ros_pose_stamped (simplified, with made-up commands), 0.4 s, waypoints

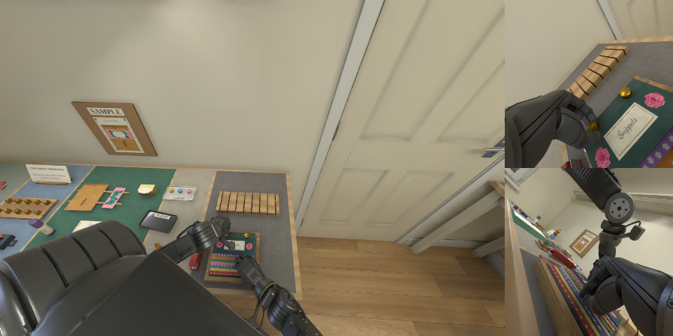R 271 204 39, 17 63 -76, 20 73 65, 0, tips 8 35 101, 17 37 103, 4 43 107, -10 42 102, -23 40 92. L 336 305 53, 0 -1 -100, -93 -36 0, 16, tips 12 -24 105, 20 -52 105, 5 -53 105, -8 -34 55, -18 -33 50. Base. Head 33 46. Camera 118 43 740, 58 38 -72, 54 -84 0
right_pose: {position: {x: 0.2708, y: 0.2043, z: 0.0388}, orientation: {x: 0.125, y: 0.930, z: 0.343, w: 0.047}}
right_gripper: {position: 0.0000}
right_thumb: {thumb_x: 0.0078, thumb_y: 0.0353, thumb_z: 0.1009}
right_index: {index_x: 0.0170, index_y: 0.0368, index_z: 0.1031}
right_middle: {middle_x: 0.0036, middle_y: 0.0427, middle_z: 0.1066}
right_ring: {ring_x: -0.0104, ring_y: 0.0417, ring_z: 0.1018}
right_little: {little_x: -0.0232, little_y: 0.0403, little_z: 0.0917}
left_pose: {position: {x: 0.3357, y: 0.3049, z: 0.0531}, orientation: {x: 0.824, y: -0.566, z: 0.003, w: 0.002}}
left_gripper: {position: 0.0157}
left_thumb: {thumb_x: 0.0124, thumb_y: -0.0244, thumb_z: 0.1047}
left_index: {index_x: 0.0196, index_y: -0.0525, index_z: 0.1054}
left_middle: {middle_x: 0.0055, middle_y: -0.0530, middle_z: 0.1055}
left_ring: {ring_x: -0.0080, ring_y: -0.0338, ring_z: 0.0552}
left_little: {little_x: -0.0180, little_y: -0.0327, little_z: 0.0498}
base: {forward: 0.0000, left: 0.0000, turn_left: 0.000}
head: {pan: 0.572, tilt: 0.802}

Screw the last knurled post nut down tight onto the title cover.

right_pose: {position: {x: 0.2702, y: 0.2054, z: 0.0373}, orientation: {x: 0.126, y: 0.930, z: 0.341, w: 0.046}}
right_thumb: {thumb_x: 0.0087, thumb_y: 0.0335, thumb_z: 0.1010}
right_index: {index_x: 0.0167, index_y: 0.0360, index_z: 0.1028}
right_middle: {middle_x: 0.0035, middle_y: 0.0388, middle_z: 0.1043}
right_ring: {ring_x: -0.0104, ring_y: 0.0418, ring_z: 0.1018}
right_little: {little_x: -0.0232, little_y: 0.0395, little_z: 0.0910}
left_pose: {position: {x: 0.3355, y: 0.3031, z: 0.0518}, orientation: {x: 0.517, y: -0.856, z: 0.001, w: 0.000}}
left_gripper: {position: 0.0000}
left_thumb: {thumb_x: 0.0145, thumb_y: -0.0471, thumb_z: 0.0963}
left_index: {index_x: 0.0186, index_y: -0.0422, index_z: 0.1015}
left_middle: {middle_x: 0.0044, middle_y: -0.0428, middle_z: 0.1005}
left_ring: {ring_x: -0.0080, ring_y: -0.0338, ring_z: 0.0522}
left_little: {little_x: -0.0170, little_y: -0.0327, little_z: 0.0474}
base: {forward: 0.0001, left: 0.0001, turn_left: 0.000}
